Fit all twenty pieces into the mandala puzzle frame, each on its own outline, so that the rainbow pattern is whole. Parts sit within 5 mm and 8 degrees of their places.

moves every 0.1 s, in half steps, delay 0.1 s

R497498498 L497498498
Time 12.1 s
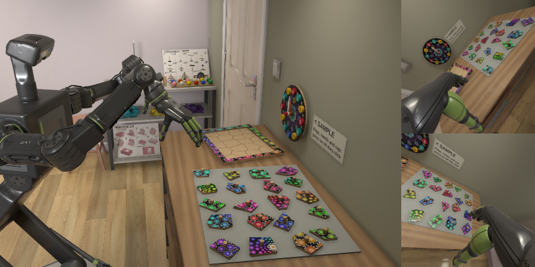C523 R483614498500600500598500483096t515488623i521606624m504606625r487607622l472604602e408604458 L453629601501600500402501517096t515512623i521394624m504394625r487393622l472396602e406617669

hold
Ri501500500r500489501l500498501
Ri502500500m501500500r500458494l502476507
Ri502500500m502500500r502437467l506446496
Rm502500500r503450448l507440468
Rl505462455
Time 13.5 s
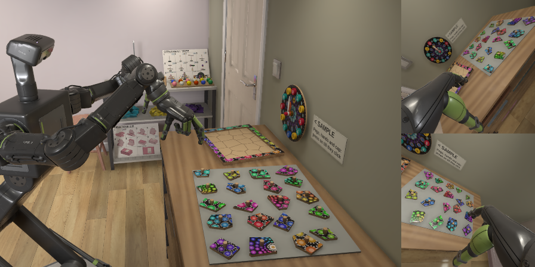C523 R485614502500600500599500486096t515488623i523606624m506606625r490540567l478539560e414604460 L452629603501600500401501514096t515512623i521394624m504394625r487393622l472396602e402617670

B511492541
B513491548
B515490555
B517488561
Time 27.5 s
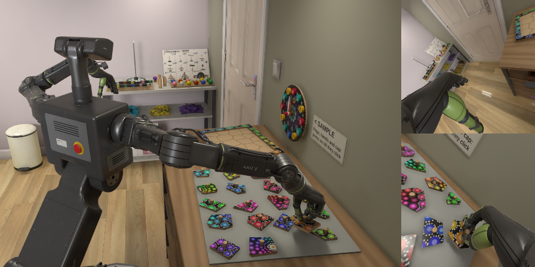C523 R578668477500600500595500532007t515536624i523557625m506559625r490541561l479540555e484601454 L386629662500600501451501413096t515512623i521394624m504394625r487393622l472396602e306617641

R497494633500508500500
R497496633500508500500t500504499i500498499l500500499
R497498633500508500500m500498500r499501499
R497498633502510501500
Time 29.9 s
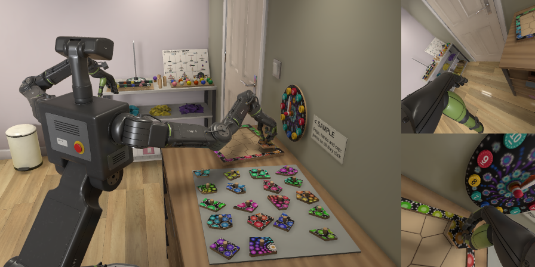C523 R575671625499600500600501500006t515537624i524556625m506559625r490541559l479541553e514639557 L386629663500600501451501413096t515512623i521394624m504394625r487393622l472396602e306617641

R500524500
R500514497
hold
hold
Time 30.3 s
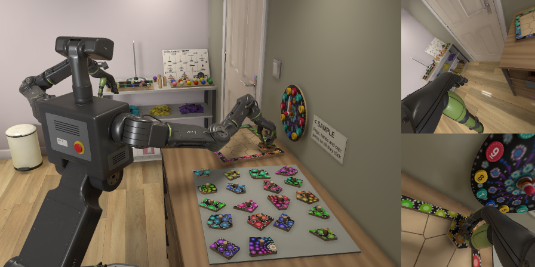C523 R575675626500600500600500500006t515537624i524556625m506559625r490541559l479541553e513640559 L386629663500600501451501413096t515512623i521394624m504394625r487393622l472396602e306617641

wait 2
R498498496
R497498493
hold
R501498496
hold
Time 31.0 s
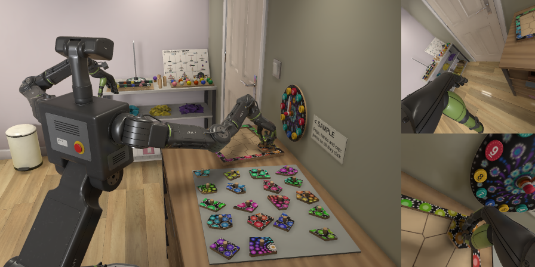C523 R575675625500600500600500500006t515537624i524556625m506559625r490541559l479541553e513641558 L386629663500600501451501413096t515512623i521394624m504394625r487393622l472396602e306617641

R500496497
hold
hold
hold
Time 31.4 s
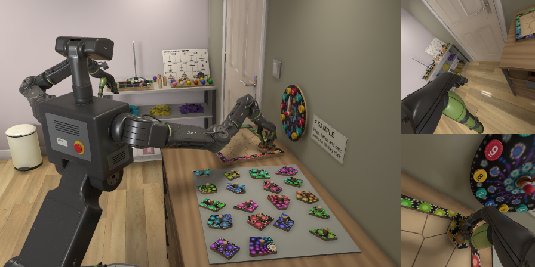C523 R575675625500600500600500500006t515537624i524556625m506559625r490541559l479541553e513641558 L386629663500600501451501413096t515512623i521394624m504394625r487393622l472396602e306617641

hold
R501498498500498500500
R504498501500496500500
R503500500
R498504499
R498506499
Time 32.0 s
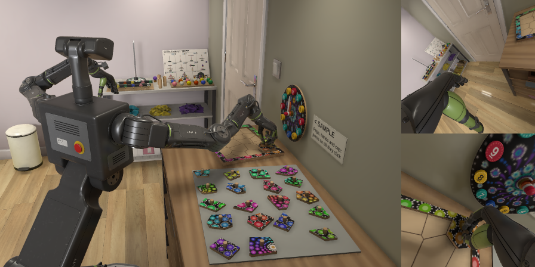C523 R576675625500600500600500502006t515537624i524556625m506559625r490541559l479541553e513640558 L386629663500600501451501413096t515512623i521394624m504394625r487393622l472396602e306617641

R500506497
R502506497
R506504495
R506500495
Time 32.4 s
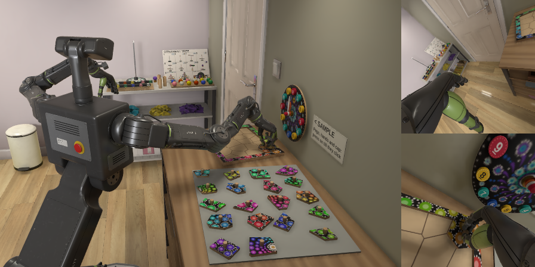C523 R576677625500600500600500502006t515537624i524556625m506559625r490541559l479541553e513641558 L386629663500600501451501413096t515512623i521394624m504394625r487393622l472396602e306617641

R505500496
R502500497
R501500496
hold
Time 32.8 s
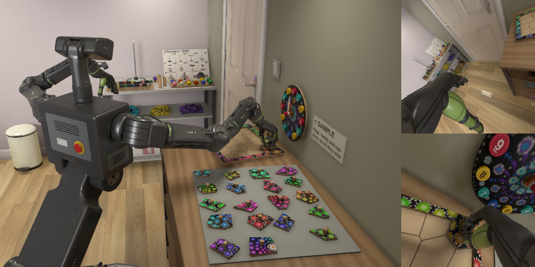C523 R577677625500600500600500502006t515536624i524555624m506558625r490541559l479541553e513641558 L386629663500600501451501413096t515512623i521394624m504394625r487393622l472396602e306617641

hold
Rt500502499m500499500
Rt499500500m500501500
Rt500498500i500502500m500502500
Rt500496500i500505500m500505500
Rt500492500i501510500m500507500r500500502l500500501
R498498499t500492500i500509501r500499504l500498503
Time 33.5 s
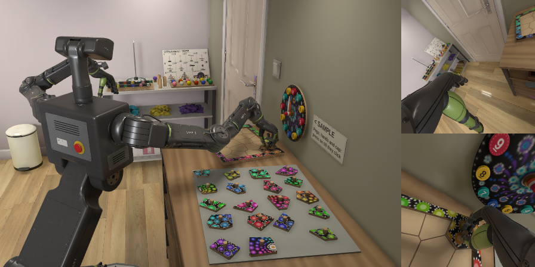C523 R577678624500600500600500502013t515533624i524559624m506562625r490541559l479541553e513641558 L386629663500600501451501413096t515512623i521394624m504394625r487393622l472396602e306617641

Rt500495500r500499505
Rt500499500r500499504l501499503
R498492499m500501500r500500502
R498484499r500500502l500500502
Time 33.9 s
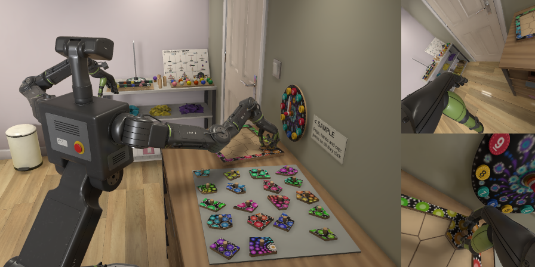C523 R577678625500600500600500502025t515526624i524566625m506566625r490540564l479539557e513641558 L386629663500600501451501413096t515512623i521394624m504394625r487393622l472396602e306617641

R497474493500498500500
R495464482500494500500
R492464463500490500500l500500501
R487470442500484500500
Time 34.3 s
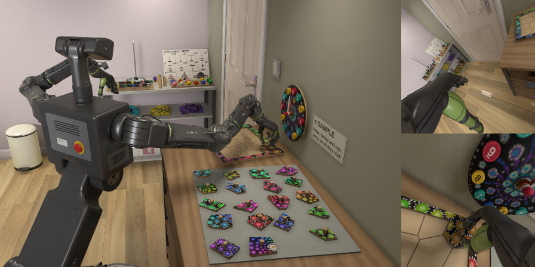C523 R577673623500600500600500504024t515527624i524566625m506567625r490540566l478539559e515640556 L386629663500600501451501413096t515512623i521394624m504394625r487393622l472396602e306617641

R483478417502476501500
R478486396502470501500
R474492381499466502500e520504347
R472496377499464502500
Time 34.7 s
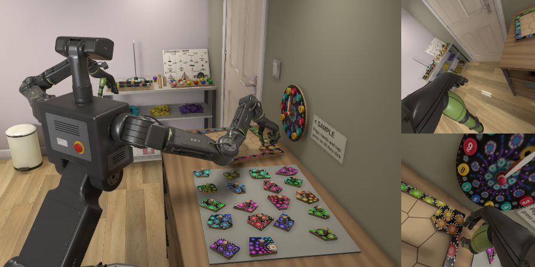C523 R573668607501600501598499520024t515527624i524566625m506567625r490540566l478539559e520645534 L386629663500600501451501413096t515512623i521394624m504394625r487393622l472396602e306617641

R473498383500466503500
R474498391500468503500
R477496401500470500500
R480494417500474500500
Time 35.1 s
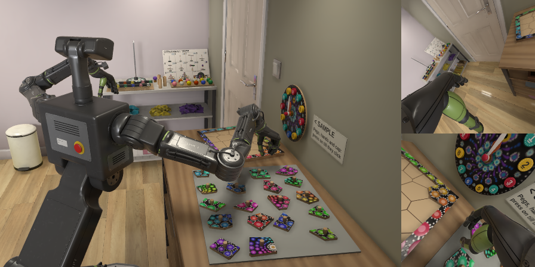C523 R567668579500600500589500546024t515527624i524566625m506567625r490540566l478539559e519631493 L386629663500600501451501413096t515512623i521394624m504394625r487393622l472396602e306617641

R481494430500476503500e468330424
R481494433500478503500
R481494416502478501500
R476498395500472500500
